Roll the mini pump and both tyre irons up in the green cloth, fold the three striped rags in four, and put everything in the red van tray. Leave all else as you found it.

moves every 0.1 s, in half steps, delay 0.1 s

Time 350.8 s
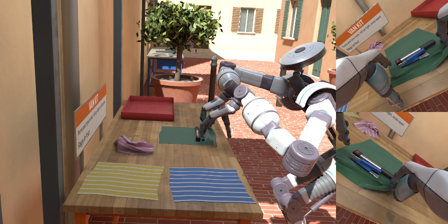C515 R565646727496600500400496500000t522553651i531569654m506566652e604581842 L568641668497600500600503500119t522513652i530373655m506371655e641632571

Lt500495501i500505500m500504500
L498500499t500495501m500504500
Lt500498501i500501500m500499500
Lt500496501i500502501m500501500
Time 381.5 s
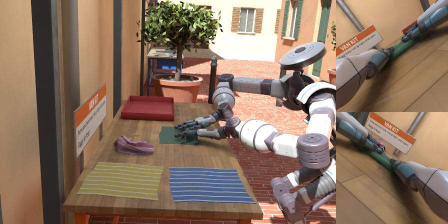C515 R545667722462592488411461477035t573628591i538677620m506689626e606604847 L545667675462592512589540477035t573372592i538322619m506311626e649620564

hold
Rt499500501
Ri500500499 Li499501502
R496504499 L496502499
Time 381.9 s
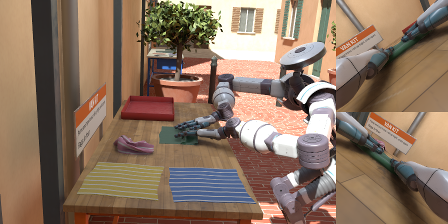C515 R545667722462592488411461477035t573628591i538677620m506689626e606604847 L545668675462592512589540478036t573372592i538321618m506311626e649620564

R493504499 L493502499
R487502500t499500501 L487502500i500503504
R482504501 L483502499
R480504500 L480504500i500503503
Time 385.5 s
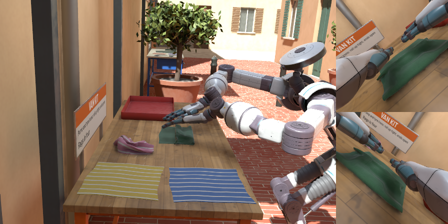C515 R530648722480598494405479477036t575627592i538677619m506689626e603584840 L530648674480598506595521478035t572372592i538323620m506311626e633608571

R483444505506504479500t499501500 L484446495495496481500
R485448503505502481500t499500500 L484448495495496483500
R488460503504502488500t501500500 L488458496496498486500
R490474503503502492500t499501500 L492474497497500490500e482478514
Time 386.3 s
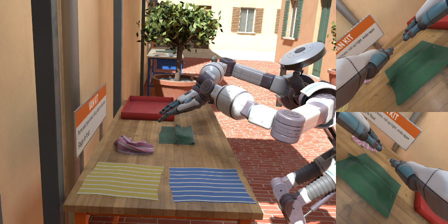C515 R527636723495600499402495479035t574627592i538677619m506689626e602574836 L527636673495600501598505480035t572372592i538323620m506311626e626600576

Rt498501500
hold
L500502500
hold
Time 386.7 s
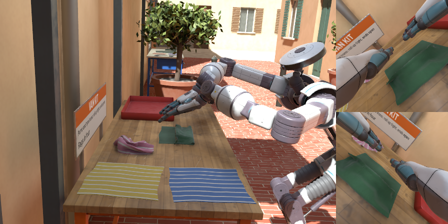C515 R527636723495600499402495479035t573628592i538677619m506689626e602574836 L527636673495600501598505480035t572372592i538323620m506311626e626600576

Rt501500500
hold
Rt501499500
Rt499500500
Rt497501500 Lt511507503i499505505m500502502
Lt527535522i497514515m500514513
Rt498501500 Lt520571544i494532526m499528521
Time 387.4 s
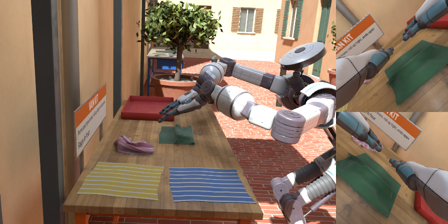C515 R527636723495600499402495479036t575627591i538677619m506689626e602574836 L527636673495600501598505480037t579377594i537326623m506313628e626600576

Lt480600555i494534524m499541522
Rt499500500 Lt425607537i496530517m500536514
Lt436570516i498517508m500524507
Lm500515503
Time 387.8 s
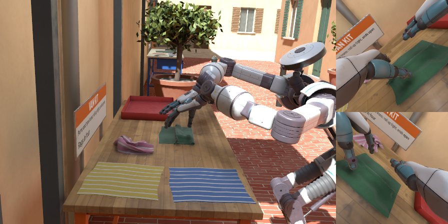C515 R527636723495600499402495479035t573628592i538677619m506689626e602574836 L527637673495600501598505479112t548493656i531365651m506358653e626600576

Lt491512497m500509501
Lt491505498
Rt511493504i499495506m500498502
Rt527465522i496486515m500486513
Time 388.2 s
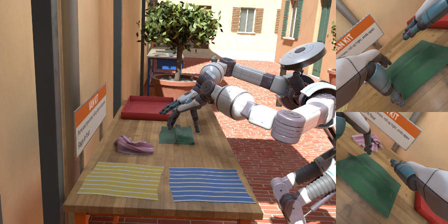C515 R527636723495600499402495479035t573628592i538677620m506689626e602574836 L527636673495600501598505480119t524513652i530370653m506370655e626600576

Rt519429544i494468526m500465523
Rt480401554i494466524m500451523
Rt426394537i496469517m499462513
Rt435430516i498483508m499477505
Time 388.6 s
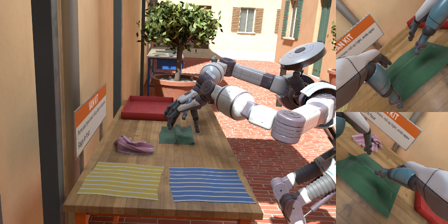C515 R527636723495600499402495479083t581540646i531643648m506645652e602574836 L527636673495600501598505480119t521514652i530370653m506370655e626600576

Rt460467500i499492504
Rt490487497
Rt493495498
Rt495497499
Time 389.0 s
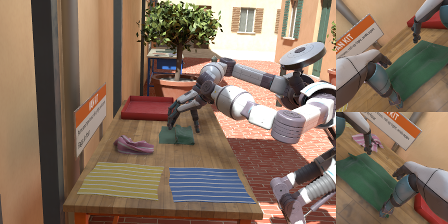C515 R527636723495600499402495479119t526488653i530629654m505630654e602574836 L527636673495600501598505480119t521514652i530370653m506370655e626600576

hold
hold
hold
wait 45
R501508496500500497500 L500510503500500497500
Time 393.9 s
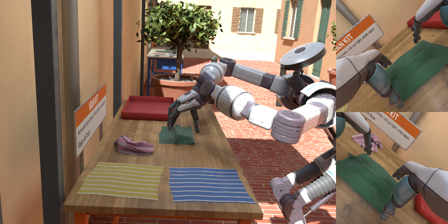C515 R527636723495600499402495479119t522486652i530629654m505630655e602574836 L527636673495600501598505480119t521514652i530370653m506370655e626600576

R502520491501500493500 L501520508499500494500
R500532490501500488500 L501532511499500489500
R500538490503500487500 L500536510498500486500
R502538494500500490500 L501536506499500489500
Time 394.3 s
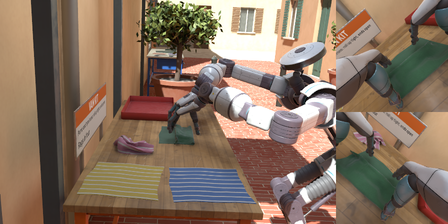C515 R527642721502600500402502479119t522486652i530629654m505630655e599576833 L528643675502600500598498480119t521514652i530370653m506370655e623602579

R502532497499500494500 L502532504499500494500
R504524501 L504526501
R507520501501500498500 L506518499
R513512500 L513510500
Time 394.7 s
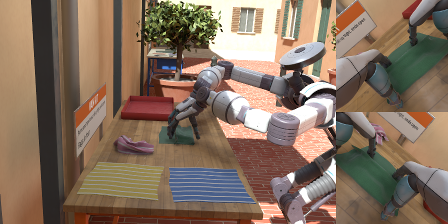C515 R528648721505600500402505479119t522486652i530629654m505630655e598579832 L528649675505600500598495480119t521514652i530370653m506370655e623604579

R518504499e503496505 L520506500
R520500500e505492507 L521502499
R523500500e505492507 L520500500
R521500499 L522498502
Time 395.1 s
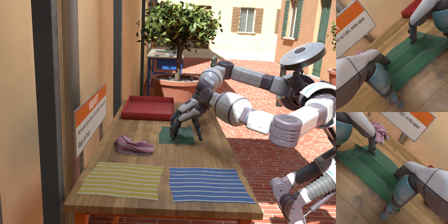C515 R533649721505600500402505479119t522486652i530629654m505630655e599578833 L533649675505600500598496480119t521514652i530370653m506370655e625605577

R520502500 L521500499
R520500500 L521500499
R523500500 L520502500e509490492
R522500502 L520500500e508492493
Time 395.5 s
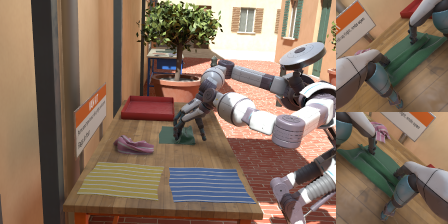C515 R537649721505600500402505479119t522486652i530629654m505630655e600578835 L537649675505600500598495480119t521514652i530370653m506370655e627604575

R520500500m501500500 L520498500
R521500499 L521500499
R520500500 L521500499
R517500501 L517500501
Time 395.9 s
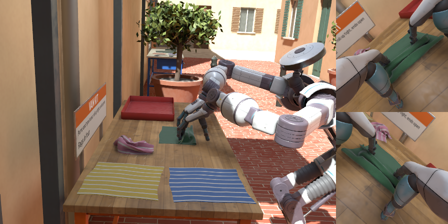C515 R542649721505600500402505479119t522486652i530629654m506631654e601578836 L542649675505600500598495480119t521514652i530370653m506370655e629604574

R511500499 L512500501
R506500499
Li500501500
L500500500
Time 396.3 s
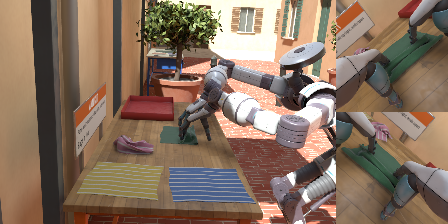C515 R543649721505600500402505479119t522486652i530629654m506631654e601578837 L544649675505600500598495480119t521514652i530370653m506370655e630604573

hold
Rm499500500
Ri501502499
hold
L500498500
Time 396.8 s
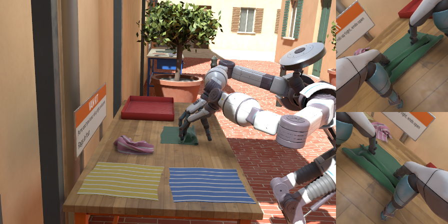C515 R543649721505600500402505479119t522486652i530628654m505630654e601578836 L544649675505600500598495480119t521514652i530371653m506370655e630604573

hold
R500500500i500505498
hold
Ri500506498
Ri500506498
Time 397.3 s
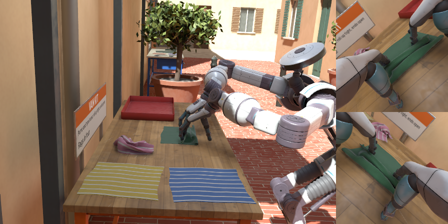C515 R543649721505600500402505479119t522486652i530628654m505630654e601578836 L544649675505600500598495480119t521514652i530371653m506370655e630604573

Ri500503499
Ri500499500
Ri500498501
hold
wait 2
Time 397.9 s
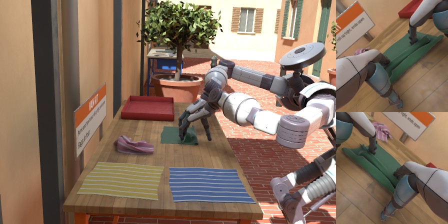C515 R543649721505600500402505479119t522486652i530630653m505630654e601578836 L544649675505600500598495480119t521514652i530371653m506370655e630604573

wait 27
R496496499 L497496500
R490490500t500501500i500499500m500499500 L494492501
R484484500 L490488500
R480480502499498502500t500506501i500496501m500498500 L489486501t500497501i500503501m500504500
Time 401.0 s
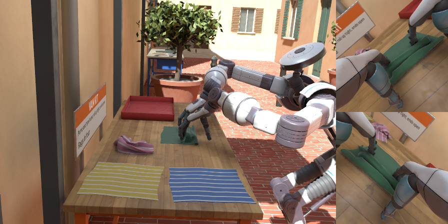C515 R541647721505600500402505479119t522487652i530629654m505630654e601577836 L542647675505600500598495480119t521514652i530371653m506370655e629604574

R476478504500498503500i500495501m500495500 L488484506502496501500
R475476509500496503500t500505501i500494501m500494500 L487482513500490503500t500494501i500505501m500501500
R474474513499496504500t500506500i500494500m500495500 L488482521498488506500t500494501i500505501m500502500
R474476517499496504500t499506500i500494500m500494500 L490486533499488507500t500494500i500505500m500505500
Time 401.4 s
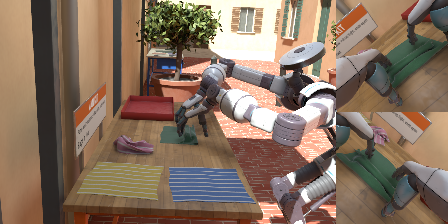C515 R536642723503600500403503476108t522494653i530621655m505624654e602576837 L540644678503600500599498485112t521507653i530376655m506373655e626603576

R471482518499496504500t499506500m500492500e511490509 L491492541499488504500t500495500i500505500e466492530
R468488515499496504500t500506500i500495500m500494500 L492498542499488502500t500496500i500504500m500505500e463492534
R465494516499498504500t500506500i500495500m500495500 L493502548499488502500t500495500i500505500m500505500e459496539
R463500514t500506500i500494500m500494500 L493506551500490503500t500495500i500505500m500506500e460500537
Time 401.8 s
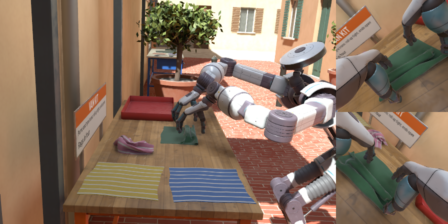C515 R529639726500600500404500474093t521502653i530615655m506616654e603575838 L538643687501600500600499495100t521501653i530383655m506380654e618602584

R459502513500500503500t500506500i500495500 L493506541499490502500t500495500i500504500m500505500
R457502512t500506500i500495500m500494500 L496506528500492500500t500495500i500505500m500505500
R456500511500500503500t500505500i500495500m500495500 L499510514m500505500
R453502511499500504500t500505500i500495500m500494500 L501516506500498500500t500497500i500503500m500505500
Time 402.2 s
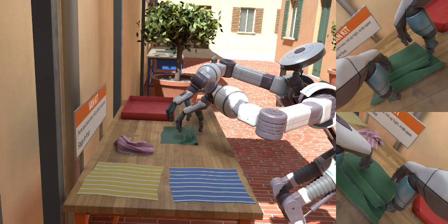C515 R520639729499600500404499474079t521509653i530608655m506609654e602577837 L537644694500600500600500500087t521495653i530389655m506387654e612602589

R447504512t500505500i500495500m500495500 L500520500t500497500m500501500
R447504512t500505500i500495500m500495500 L499522502t500492500i500505500m500502500
R457504509t500505500i500495500m500495500e493504489 L500520500t500499500i500501500m500501500
R469504506t500504500i500495500m500495500e495500491 L500516500t500502500
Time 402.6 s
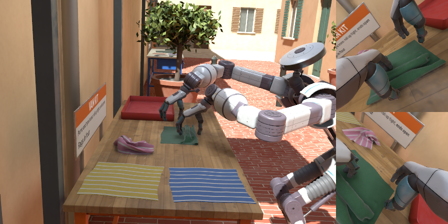C515 R509640732498600500404498473066t521515653i530601655m506602654e600579835 L537649694500600500600500501078t521490653i530393655m506390654e612604589

R485500503i500498500m500499500 Lm500501500
R496500502500500503500t501510499i500494499m500497499 L502502501
Rt500499500i500499500m500499500
Rt500504500i500496500m500497500
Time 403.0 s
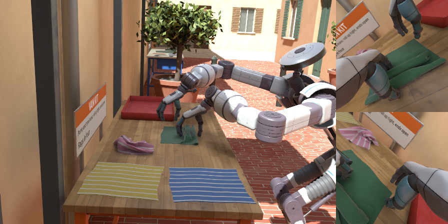C515 R507640732497600500404497473055t522522653i530596654m506599654e600579834 L537650694500600500600500501082t521493653i530391655m506390654e612605589

Rt499496501i500502501m500500501 Lt500498500i500501500m500502500
Ri500502500 Lm500501500
Rt500497500 Lt500492500i500505500m500502500
Lt500498500i500502500m500502500
Lt500496500i500503500m500503500
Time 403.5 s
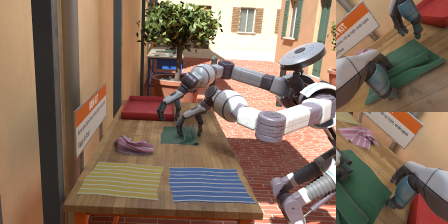C515 R507640732496600500404496473060t521518653i530598654m506599655e600579834 L537650694500600500600500501075t521488653i530394655m506392654e612605589

Lt500499500m500501500
Lt500501500i501500500
Lt500494500i500504500m500502500
Lt500499500i500501500m500501500
Lt500498500i500504500m500505500
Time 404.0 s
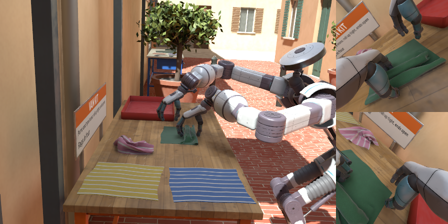C515 R507640732496600500404496473060t521518653i530598654m506599655e600579834 L537650694500600500600500501068t522485653i530397655m506395655e612605589

Lt500498500i500502500m500501500
Lt500492500i500506500m500503500
Lt500499500i500501500m500502500
Lt500502500
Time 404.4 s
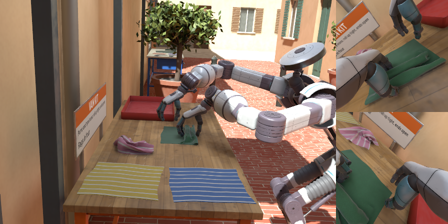C515 R507640732496600500404496473060t521518653i530598654m506599655e600579834 L537650694500600500600500501060t522481653i530402655m506398655e612605589

hold
hold
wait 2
L503500500t500496500i500503500m500502500
Lt500499500i500501500
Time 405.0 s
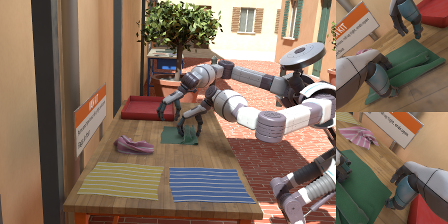C515 R507640732496600500404496473060t521518653i530598654m506599655e600579834 L537650694500600500600500501063t521483653i530401655m506399655e612605589

L503500500t500496500i500504500m500505500
L504500501t500496500i500505500m500505500
L504500501t500496500i500505500m500505500
L503500500t500496500i500505500m500505500
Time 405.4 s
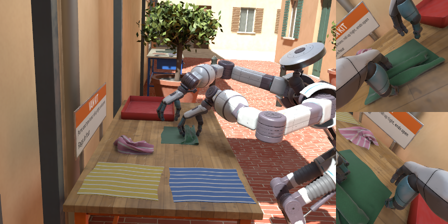C515 R507640732496600500404496473060t521518653i530598654m506599655e600579834 L538650694500600500600500501055t522480653i530405655m506404655e613605589

L503500500i500505500m500506500
L506500499t500500499i500506500
Li500506499m500506499
L503502500t500499500i500507500m500501499
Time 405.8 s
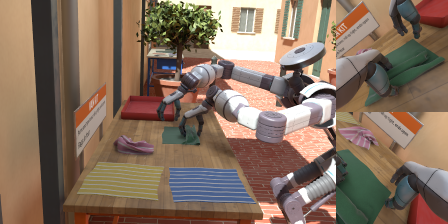C515 R507640732496600500404496473060t521518653i530598654m506599655e600579834 L539650694500600500600500501055t522483653i530408655m506408655e613605589

L503500500t500493500i500504499m500502499
L504500501t501486499i500507499m500504499
L504502501t501479497i500512497m500507498
L504502501t501479497
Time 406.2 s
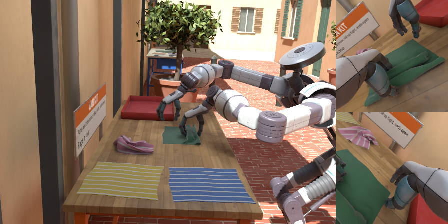C515 R507640732496600500404496473060t521518653i530598654m506599655e600579834 L539650694500600500600500501053t522482653i530409655m506408655e613605589

Lt501484498i500510498m500506499
L503502500t500488499i500508499m500504499
Lt500487499
Lt501486498i500509498m500505499
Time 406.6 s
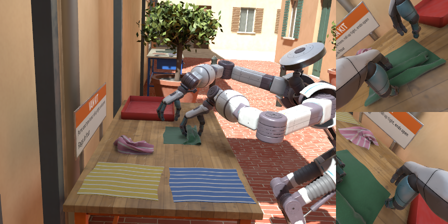C515 R507640732496600500404496473060t521518653i530598654m506599655e600579834 L540650694500600500600500501053t521481653i530409655m506408654e613605588

Lt501485498i499510498
Lt501484498m500506499
Lt501483498i500511498
Lt501482498i500512498
Lt501481498m500507499
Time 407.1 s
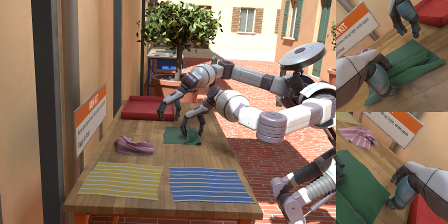C515 R507640732496600500404496474060t521518653i530598654m506599655e600579834 L540650694500600500600500501052t522481653i530409655m506409655e613605588

hold
Lt501486498i500508499m500503499
Lt500496499i500498499m500496499
Lt500502500i500492500m500492500
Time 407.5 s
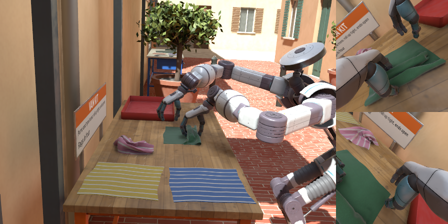C515 R507640732496600500404496473060t521518653i530598654m506599655e600579834 L540650694500600500600500501053t522481653i530408655m506407655e613605588

Lt500504500i500492500m500492500
Lt500505500i500493500
Lt500502500i500498500m500498500
hold
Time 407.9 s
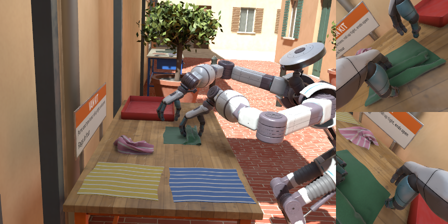C515 R507640732496600500404496473060t521518653i530598654m506599655e600579834 L540650694500600500600500501065t521484653i530400655m506399655e613605588

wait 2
R498500499500498500500t500501500i500499500m500499499 L500490500
R498502499500494500500t500502500i500498500m500498499 L498478499
R501504498498490499500t500503500 L498466499e500478500
R501504498498488499500t500507500i500496500m500498500 L497464500500502500500t500499500
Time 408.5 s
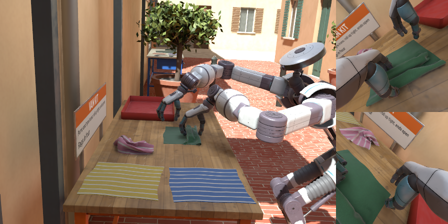C515 R507640732497600500404497471058t521519653i530597654m506597654e600579835 L540647694500600500600500501064t521484653i530400655m506399655e613603588

R498502499499486502500t500502500i500498500 L494470498500506500500i500501500m500501500
R498506499500486500500t500504500i500497500 L491480493500512500500t500498500i500502500m500502500
R500504497500486500500t501510499i500493500m500496500 L479486481500520500500i500501500m500501500
R500504497500486500500t500502500i500498500m500498500 L468490470502526501500t500493500i500504500m500502500
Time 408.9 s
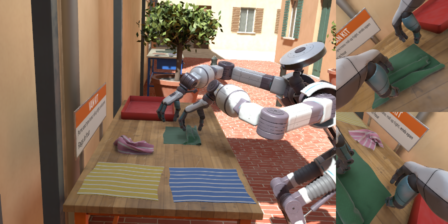C515 R507641732497600499408497461050t522524653i530594654m506595654e600581836 L538641693500600500600500494062t522483653i530401655m506401655e615601587

R500504497500486500500i500499500 L458492459502528501500t500497500i500503500m500503500
R500504497500486500500t500502500i500497500m500498500 L450494453502530501500t500496500i500505500m500505500
R501506498498488499500t499500500i500498500 L447496451502530501500t500497500i500505500m500505500e520498480
R500506500498488499500t500502500m500499500 L446498452502530501500t500498500i500502500m500501500
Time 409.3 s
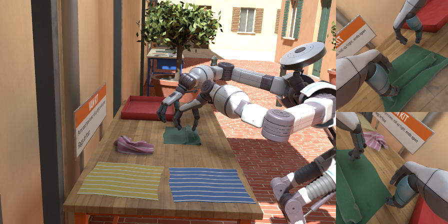C515 R507642731497600499413496451042t522528653i530589654m506592654e600583836 L528639684499600500596501472053t522478653i530405655m506405655e620601582

R500504500500486500500t500508499i500495499m500498500 L449498458500528503500t500492499i500505499m500502499
R498502499500486500500t500502500i500498500 L453502466500528503500t500499500i500503500m500503500
R500504497500486500500m500496500 L457508471502530501500t500497500i500504500m500505500
R500506497500486500500t500499500m500500501 L457514474502530501500t500497500i500503500m500504500
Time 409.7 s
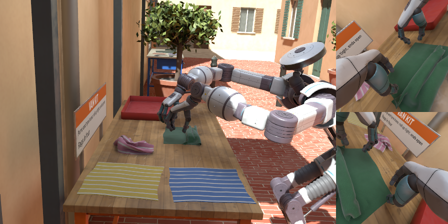C515 R506643731497600498418496443036t522532653i530586654m506590654e600585837 L517639676498600501587502451044t522474653i530410654m506408654e620603582

R500506500500486500500t500508499i500495499m500499500 L457520477502530501500i500504500m500505500
R500504500498488499500t500501500i500497500m500498500 L459520478502528501500t500497500i500504500m500505500
R500504500498490499500t500498500i500501500m500499500 L468518482500522503500t500501500i500500501m500501500
R500502500500492500500t500502500i500499500m500497500 L477514490499516502500t500496500i500502500m500501500e489504511
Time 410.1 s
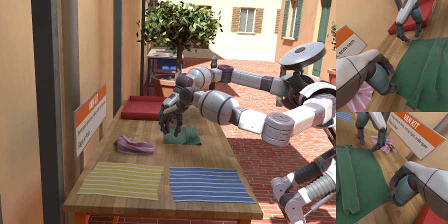C515 R507644730497600498424496435031t522534652i529584654m506588654e600587837 L508643671498600503575503434036t522471653i530415654m506414654e617607584

R501500498t500499500i500500501m500499500 L489506494500508500500t499500500i500501500m500501500e492496507
Rt500498500i500501500 Li500502500m500501500
Rt500503500i500497500m500498500 L500500500t500494499i500505499m500502499
Rt500499501i501500500 Lt500499500i500501500m500501500
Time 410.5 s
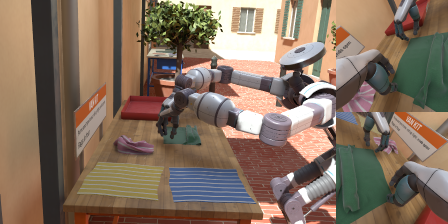C515 R507644730497600498426496433033t521532653i529585655m506586654e600587837 L506644670498600503571504430034t521470653i530416655m506415654e616606585

Lt500498500i500501500
Ri500501500 Lt500502501i500498501
R500502500t500499500 Li500498500
R502504501 L501504498
R502510501 L503510500
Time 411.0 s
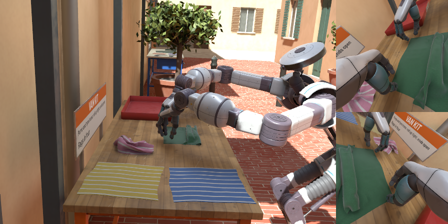C515 R507644730497600498426496433032t521532653i530584655m506584654e600588837 L506644670498600503571504430032t521469653i530416655m506416654e617607585

R502514501 L503514500
R503516500 L501516498
R503514500e500498500 L501518498
R503514500 L503518500
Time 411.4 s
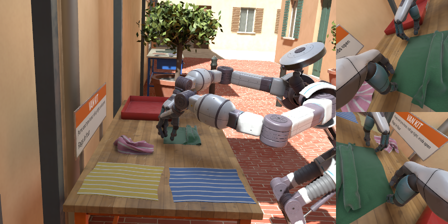C515 R507648730497600498426497433032t521532653i530584655m506584654e600588837 L507647670498600503571504430033t521469654i530416655m506416654e617608585

R503514500 L503516500
R503516502 L500514500
R502512501 L500510500
L500510500
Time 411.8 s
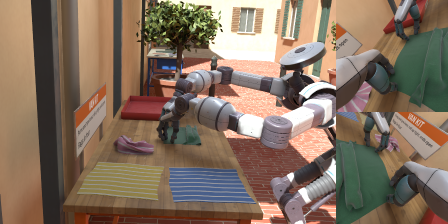C515 R508650730497600498426496433031t521532653i530584655m506584654e600589838 L507650670498600503571504430033t521469654i530416655m506416654e617609584

R500510500
L498510499t501500500
Rt501498500
hold
Rt501499500 Lt501499500
R497510500t501503500i500497500m500499500 Lt501495499i500503500m500501500
Rt501509498i500493498m500497499 L497510500t501491498i500505499m500503499
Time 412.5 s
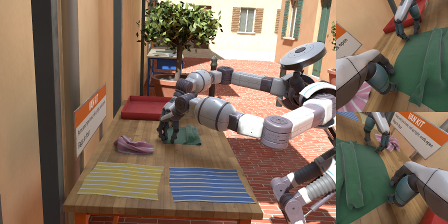C515 R508650730497600498426497433030t521533652i530583655m506584654e600589837 L507650670498600502571503430031t521468653i530416655m506416654e617609585

Rt502515497i500490498m500495499 Lt501486497i500508498m500504499
Rt502514497m500496499 Lt501489498
Rt501508498 Lt501495499i500503500
Rt500506499i500497499m500497499 Lt500496500i500502500m500502500
